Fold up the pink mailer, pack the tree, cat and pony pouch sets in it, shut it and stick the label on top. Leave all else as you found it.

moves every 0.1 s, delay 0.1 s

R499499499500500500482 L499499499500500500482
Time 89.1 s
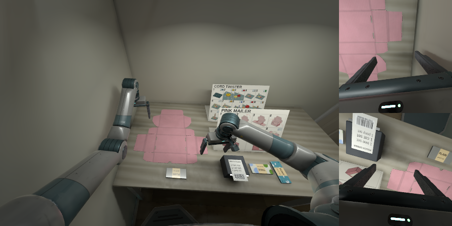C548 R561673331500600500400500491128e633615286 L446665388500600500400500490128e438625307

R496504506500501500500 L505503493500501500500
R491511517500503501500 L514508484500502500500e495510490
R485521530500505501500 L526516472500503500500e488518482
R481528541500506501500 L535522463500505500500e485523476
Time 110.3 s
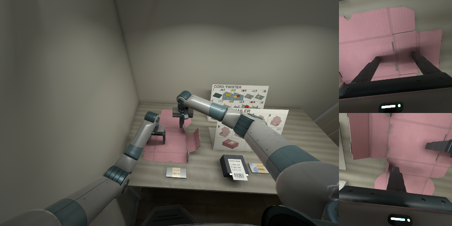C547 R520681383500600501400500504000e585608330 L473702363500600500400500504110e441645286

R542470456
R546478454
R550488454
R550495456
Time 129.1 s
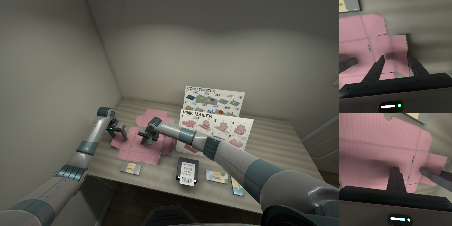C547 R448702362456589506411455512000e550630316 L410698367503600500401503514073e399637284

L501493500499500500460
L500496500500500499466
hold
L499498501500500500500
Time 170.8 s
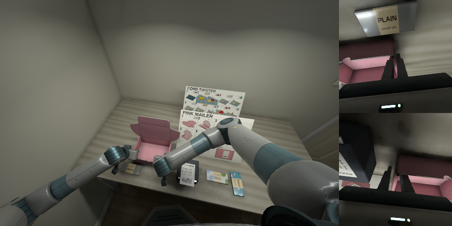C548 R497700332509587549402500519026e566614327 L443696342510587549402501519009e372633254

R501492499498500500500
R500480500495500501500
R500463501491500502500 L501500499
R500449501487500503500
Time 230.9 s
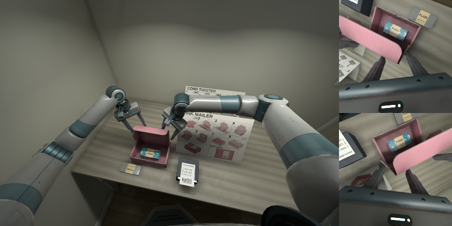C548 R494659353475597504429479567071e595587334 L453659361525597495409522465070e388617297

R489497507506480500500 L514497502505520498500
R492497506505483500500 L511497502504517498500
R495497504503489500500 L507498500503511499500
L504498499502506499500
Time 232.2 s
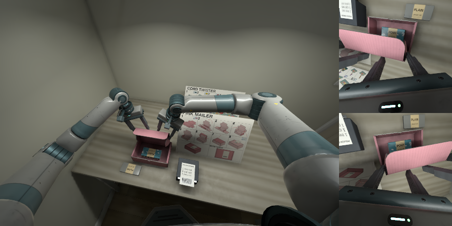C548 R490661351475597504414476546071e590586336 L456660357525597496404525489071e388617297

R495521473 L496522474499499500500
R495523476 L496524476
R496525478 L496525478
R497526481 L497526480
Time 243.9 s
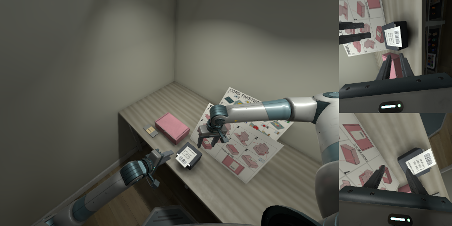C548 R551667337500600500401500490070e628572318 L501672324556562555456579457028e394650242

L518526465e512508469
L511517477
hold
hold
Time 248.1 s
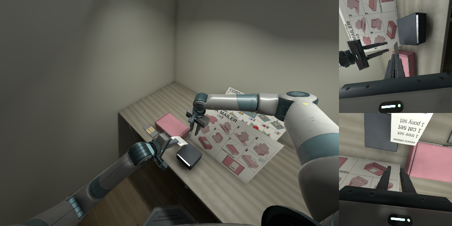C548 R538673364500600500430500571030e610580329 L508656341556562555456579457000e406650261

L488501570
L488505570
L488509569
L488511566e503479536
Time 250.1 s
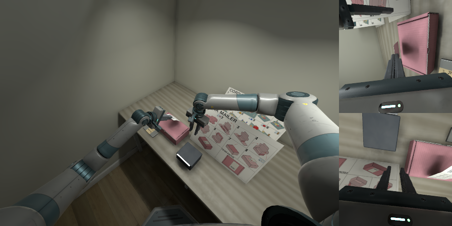C548 R536673366499600500430500572030e610580329 L500662387556561555456579457000e406637287

R462505542497500504500 L495523494
R458506546497500504500 L491523491
R456506548497500504500 L489523488
R456505548496500504500 L488523488
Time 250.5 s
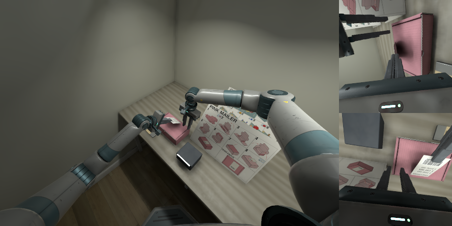C548 R525675379496600495430500572030e597582334 L499670385556562555456579457000e407639284

R458506547497500505500 L490524489
R464513539497500504500 L492525491
R473521529499500503500 L493524493
R484525517 L496517495
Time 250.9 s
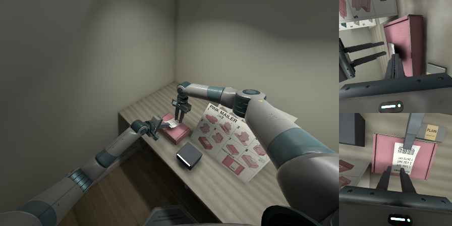C548 R513678393491599490430501572030e577586339 L496677382556561555456579457000e405641279

R493524508501500501500
R499517502
L500500498
hold
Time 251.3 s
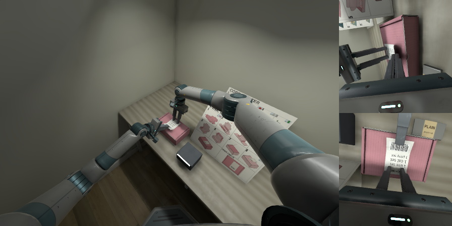C548 R510685396490599490430500572030e567590339 L495681382556561556456579457000e405642277

hold
hold
hold
R501503499 L500497499500501500514
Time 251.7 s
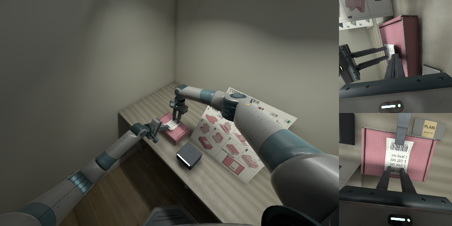C548 R509685397490599491430500572030e566590339 L495681382556561556456579457000e405643277

hold
hold
hold
hold
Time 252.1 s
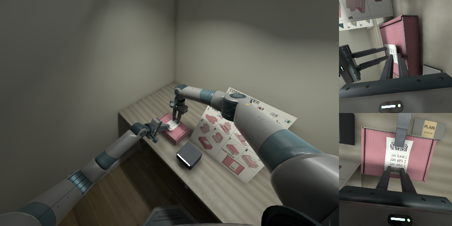C548 R509685397490599490430500572031e566590339 L495681382557561555456579457014e405642278

hold
L497497496
L491494490
L481490490498500502500e481493499
L471487498495500505500e477484510
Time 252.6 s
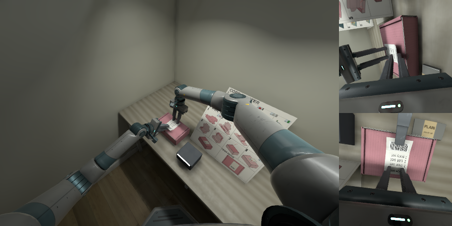C548 R509685397490599491430500572031e566590340 L494680381557561555456579457014e403642277

L464485513491500509500
L460484529488500512500
R499499497501500499500 L459484540486500515500
R496491494502500498500 L458484546484500516500
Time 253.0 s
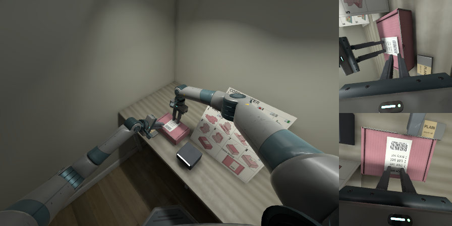C548 R510685397490599491430500572031e566591340 L484676383552569550450572452014e397636283

R489488488505500495500 L458483548484500517500
R482490480508500492500 L458482547484500517500
R480498478509500491500 L458481546484500517500
R484508481 L458481545484500517500
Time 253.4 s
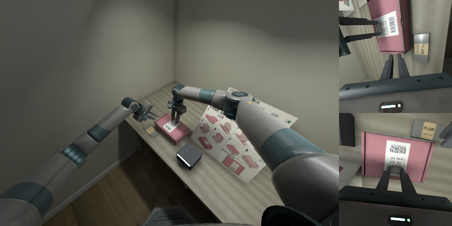C548 R507683393494600495430500572030e568588339 L470672397538585537439553441014e399621300

R490512489 L461482542486500516500
L467485535488500513500
R497500496 L477489524492499510500
R494488492 L487493512
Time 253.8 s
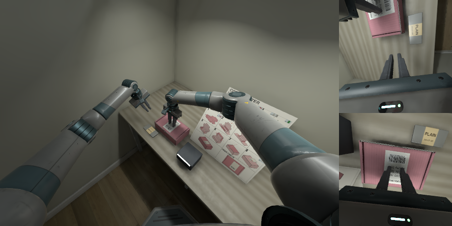C548 R503686389500600500430500572030e566589339 L458667412523595522432532434014e410604317

R487486485 L494496504
R479489478 L497498500500500501500
R477500476
R481510481
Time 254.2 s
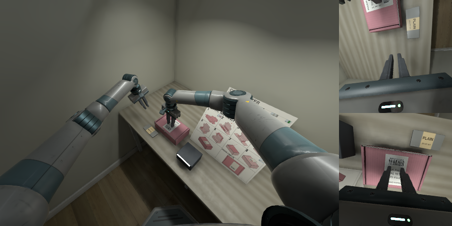C548 R499683386500600501430500572030e566587340 L454665415519597518431526433014e414599321

R490513489
R496510495
R499499497
R499487497
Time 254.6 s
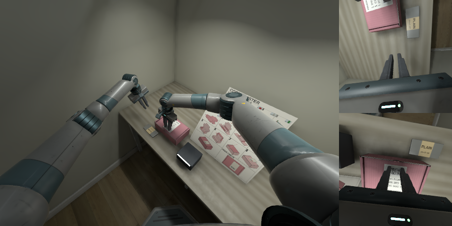C548 R495686382500600500430500572030e563590339 L454665415519597518431526433014e415598321

R498483497
R498485498
R499492498
hold
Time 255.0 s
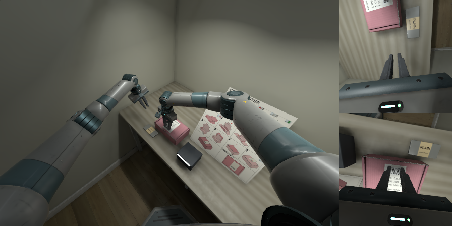C548 R494683381500600500430500572030e564588340 L454665415519597518431526433014e415598321

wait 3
L501498498
R501499498 L501498497
R502499498 L502497497
hold
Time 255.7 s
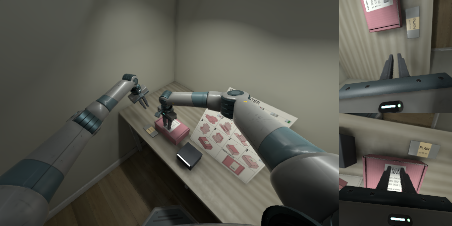C548 R494682381500600500430500572030e564587340 L455665415519597518431526433014e415598321

L501498498
hold
hold
R500484496500500500540 L500499499500500500540
R503470491500500500540 L500499499500500500540
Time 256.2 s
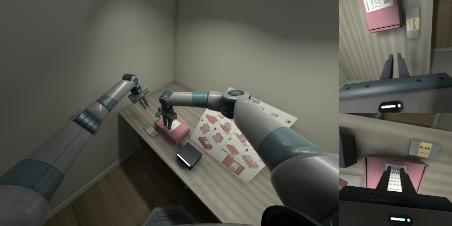C548 R494682381500600500430500572030e565587340 L455665415519597518431526433014e415599321

R512461478500500500540 L501498499500500500540
R524462464500500500540 L501498498500500500540
R534466452500500500540 L501498498500500500540
R539469447500500500524 L501498498500500500540
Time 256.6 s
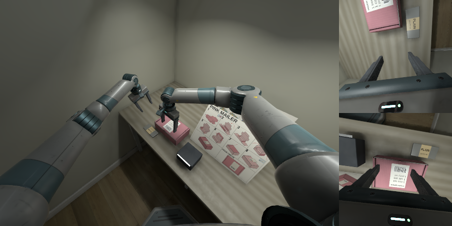C548 R498671374500600501430499572115e572582341 L455665415519597518431526433094e415598321

R540470445 L500499498500500500534
R539472446e548482490
R533475452e541484490
R527480461
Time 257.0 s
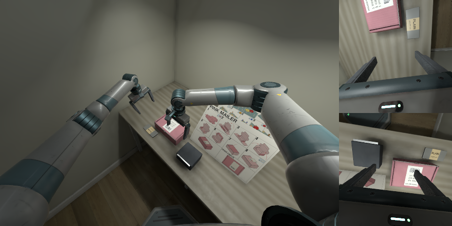C548 R510662358500600502430498572128e590577338 L455665415519597518431526433128e415598321

R518487474
hold
hold
hold
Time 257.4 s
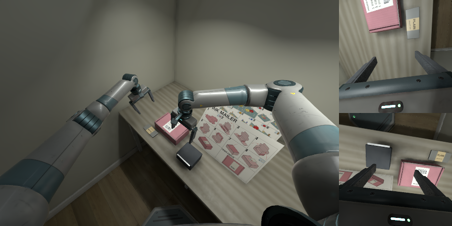C548 R516658350500600501430499572128e598573336 L454665415519597518431526433128e415598322

hold
L500498498
hold
hold
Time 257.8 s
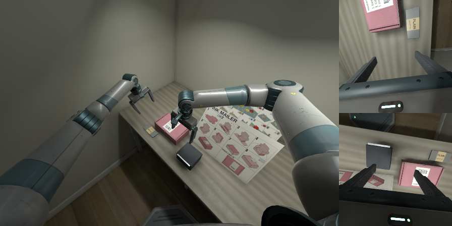C548 R516658350500600501430500572128e598573336 L455665415519597518431526433128e415598321

hold
hold
hold
hold
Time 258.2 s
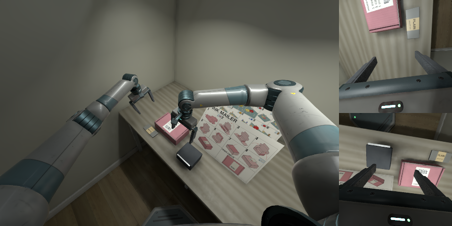C548 R516658350500600501430500572128e598573336 L455665415519597518431526433128e415598321

hold
hold
hold
hold
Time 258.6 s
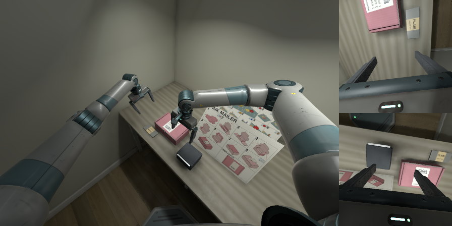C548 R516658350500600500430500572128e598573336 L455665415519597518431526433128e415598321

done
